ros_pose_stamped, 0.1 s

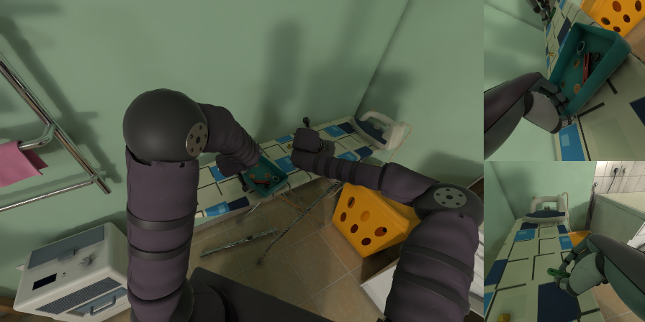R 765 -70 854, 55 16 -82, 28 -96 0, 1, tips 16 30 139, 15 55 140, 7 36 71, -9 34 63, -22 33 56. L 569 219 812, 25 40 -88, -85 53 0, 0, tips 15 -33 140, 20 -48 140, 4 -47 140, -13 -47 137, -27 -45 121. Camera 49 27 1448, 66 23 -72, 33 -94 0
right_pose: {position: {x: 0.7652, y: -0.0699, z: 0.8544}, orientation: {x: -0.944, y: -0.135, z: -0.299, w: 0.041}}
right_gripper: {position: 0.0007}
right_thumb: {thumb_x: 0.0160, thumb_y: 0.0298, thumb_z: 0.1394}
right_index: {index_x: 0.0149, index_y: 0.0551, index_z: 0.1402}
right_middle: {middle_x: 0.0070, middle_y: 0.0358, middle_z: 0.0713}
right_ring: {ring_x: -0.0087, ring_y: 0.0336, ring_z: 0.0626}
right_little: {little_x: -0.0221, little_y: 0.0330, little_z: 0.0561}
left_pose: {position: {x: 0.5686, y: 0.2187, z: 0.8124}, orientation: {x: -0.471, y: 0.848, z: 0.118, w: 0.211}}
left_gripper: {position: 0.0000}
left_thumb: {thumb_x: 0.0145, thumb_y: -0.0330, thumb_z: 0.1398}
left_index: {index_x: 0.0203, index_y: -0.0476, index_z: 0.1400}
left_middle: {middle_x: 0.0041, middle_y: -0.0469, middle_z: 0.1402}
left_ring: {ring_x: -0.0126, ring_y: -0.0468, ring_z: 0.1367}
left_little: {little_x: -0.0273, little_y: -0.0454, little_z: 0.1207}

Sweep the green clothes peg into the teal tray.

right_pose: {position: {x: 0.7649, y: -0.0692, z: 0.8583}, orientation: {x: -0.944, y: -0.135, z: -0.299, w: 0.042}}
right_gripper: {position: 0.0000}
right_thumb: {thumb_x: 0.0158, thumb_y: 0.0343, thumb_z: 0.1384}
right_index: {index_x: 0.0154, index_y: 0.0501, index_z: 0.1385}
right_middle: {middle_x: 0.0069, middle_y: 0.0360, middle_z: 0.0713}
right_ring: {ring_x: -0.0087, ring_y: 0.0336, ring_z: 0.0627}
right_little: {little_x: -0.0222, little_y: 0.0329, little_z: 0.0563}
left_pose: {position: {x: 0.5687, y: 0.2187, z: 0.8123}, orientation: {x: -0.472, y: 0.848, z: 0.118, w: 0.211}}
left_gripper: {position: 0.0006}
left_thumb: {thumb_x: 0.0140, thumb_y: -0.0401, thumb_z: 0.1379}
left_index: {index_x: 0.0207, index_y: -0.0458, index_z: 0.1390}
left_middle: {middle_x: 0.0046, middle_y: -0.0420, middle_z: 0.1375}
left_ring: {ring_x: -0.0120, ring_y: -0.0442, ring_z: 0.1356}
left_little: {little_x: -0.0273, little_y: -0.0462, little_z: 0.1207}
